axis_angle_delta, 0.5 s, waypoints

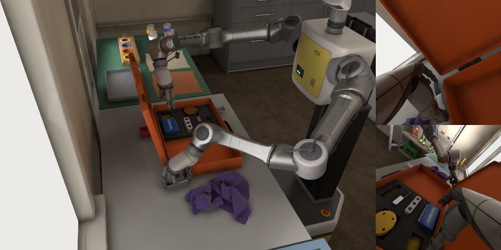R 728 -109 143, 0 0 -100, -1 100 0, 104, tips 9 -10 133, 26 112 135, 6 112 136, -11 43 71. L 773 271 31, 3 1 -100, -98 -20 -3, 52, tips 11 -4 134, 17 -97 136, 7 -47 73, -11 -44 65. Base. Camera 927 1069 938, -19 -76 -62, -97 24 0

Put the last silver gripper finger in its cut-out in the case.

right position: 0.0 0.0 0.0; rotation: 1.00 -0.04 -0.01 0.1; thumb: 0.0 0.0 0.0; index: 0.0 0.0 0.0; ring: 0.0 0.0 0.0
left position: -0.1 0.0 5.0; rotation: -0.13 -0.01 -0.99 0.5; gripper: 3.7; thumb: 0.1 -3.0 -0.2; index: 0.2 3.0 -0.2; middle: 0.0 -0.1 -0.5; ring: 0.0 -0.2 -0.4
